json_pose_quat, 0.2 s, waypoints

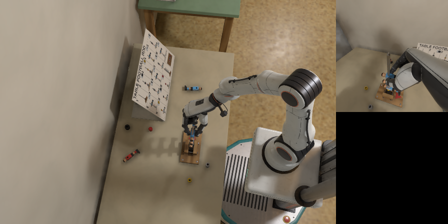R 467 -20 263, -4 52 -85, 100 7 0, 7, tips 22 46 177, 23 83 178, 10 64 89, -14 62 79, -31 60 72. Base. Camera 404 454 1759, 12 -34 -93, -97 -25 -4
{"arm": {"position": [0.467, -0.020, 0.263], "rotation": [0.199, -0.655, -0.705, -0.186], "gripper": 0.007, "thumb": [0.022, 0.046, 0.177], "index": [0.023, 0.083, 0.178], "middle": [0.010, 0.064, 0.089], "ring": [-0.014, 0.062, 0.079], "little": [-0.031, 0.060, 0.072]}, "base": [0.000, 0.000, 0.000]}

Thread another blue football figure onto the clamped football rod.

{"arm": {"position": [0.467, -0.022, 0.263], "gripper": 0.010, "thumb": [0.022, 0.043, 0.177], "index": [0.023, 0.086, 0.178], "ring": [-0.015, 0.062, 0.079], "little": [-0.031, 0.059, 0.072]}}
